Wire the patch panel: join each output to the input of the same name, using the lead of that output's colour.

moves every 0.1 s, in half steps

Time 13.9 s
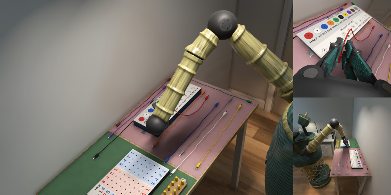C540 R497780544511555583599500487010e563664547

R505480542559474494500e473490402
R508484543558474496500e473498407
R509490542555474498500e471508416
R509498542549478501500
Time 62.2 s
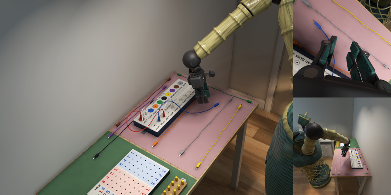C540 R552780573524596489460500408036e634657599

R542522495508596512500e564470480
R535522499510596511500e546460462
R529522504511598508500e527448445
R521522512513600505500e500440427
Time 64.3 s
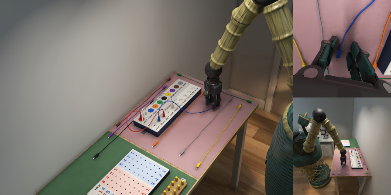C540 R566805590504600504442500581036e606639559

R503508496499496498484
R505516496499494498500
R503520496500496500500
R502518499
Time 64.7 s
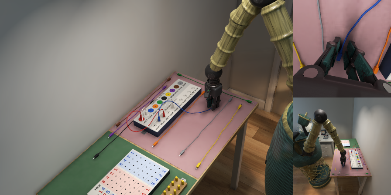C540 R567809590505600503440500580020e604640561

R502512499
hold
R500504500500498500480
hold
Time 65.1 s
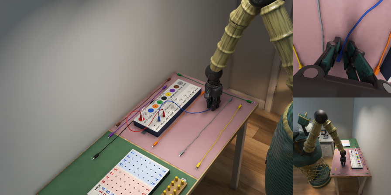C540 R567809589504600503439500579017e603641562

R500504500502500499500
hold
hold
hold
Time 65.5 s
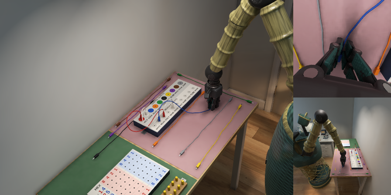C540 R567809589505600504439500579010e603641561

hold
hold
R500490500
R498474501500500500500
R493448499497500504500
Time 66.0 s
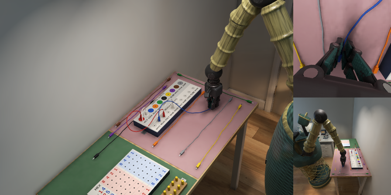C540 R567808590505600504439500579010e604639560

R485428496494498510500e594468510
R464414495486496518500
R442410495479494526500
R420414495474494533500e625514575
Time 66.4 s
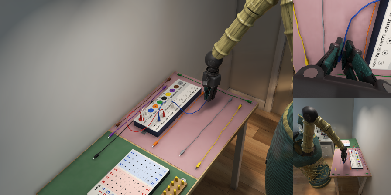C540 R559790589493600495437500578010e628634566

R405420493469492537500e614538594
R401422493467492538500e606562613
R402424494466492539500e595580623
R403426498464492540500
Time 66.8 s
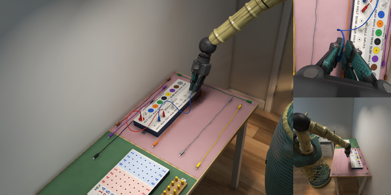C540 R539773587469591471433500574010e649645587

R402428499464492540500
R402432499464494540500
R402438499464494540500
R401452501463494538500e492624593
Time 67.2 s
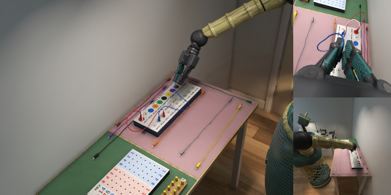C540 R521760586451572450429501570010e656667610

R402470505465494537500e464608573
R413500504466494534500e448596558
R424522504468494531500e441590548
R436546505469496528500e436590542
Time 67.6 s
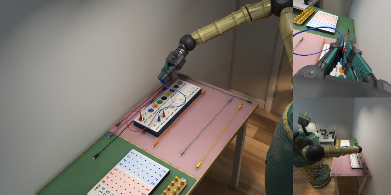C540 R500756587440541431424500566010e645687622

R445566506471496527500e432586535
R453578503472496525500e429584528
R459584498476498520500e434588523
R464584491483498515500
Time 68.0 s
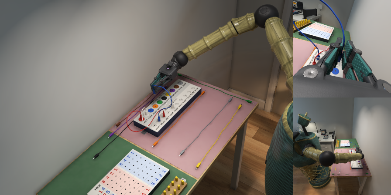C540 R489771587438515423422500563010e630704627

R472572484491500509500
R480556481
R488536484
R494524487
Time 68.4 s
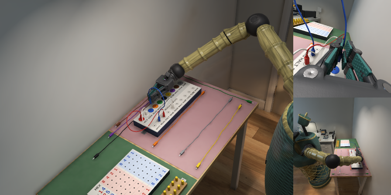C540 R485783584438510422422500563010e623714629

R497512493500500500500
hold
hold
hold
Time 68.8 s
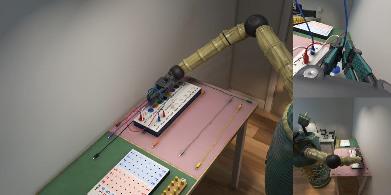C540 R484785583438509422422500563010e622715629

hold
hold
hold
hold
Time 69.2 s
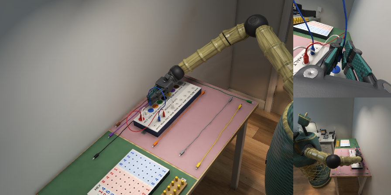C540 R484785583438509422422500563010e622715629

hold
hold
hold
hold
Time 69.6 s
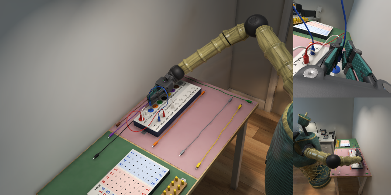C540 R484785583438509422422500563010e622715629

hold
R499500498
R499512498
R496522497
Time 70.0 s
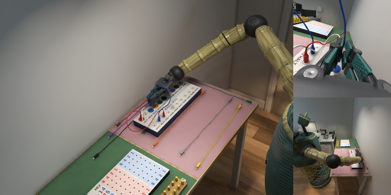C540 R484787583438510422422500563010e621715629

R497524499
R499520498
R502520499
R502524499
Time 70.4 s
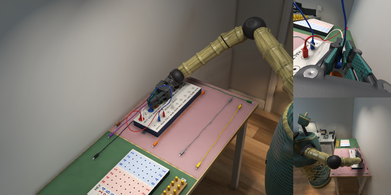C540 R484791583438509422422499563010e620718629

R500528500
R503534501
R503526501
R500522500
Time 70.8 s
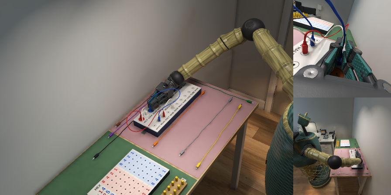C540 R484794583438509422422499563010e618720629

R502516499499500498500
R502516499
hold
hold
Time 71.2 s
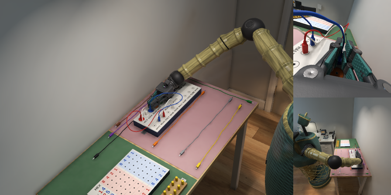C540 R484794583438510423422500563010e618720629

hold
hold
hold
hold
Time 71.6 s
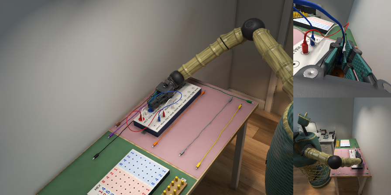C540 R484794583438510423422500563010e618720629

hold
hold
hold
R501504497
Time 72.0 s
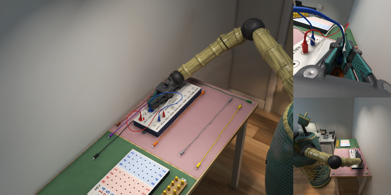C540 R484794583438510422422500563010e618720629

R501498497498500501512
R501496497
hold
hold
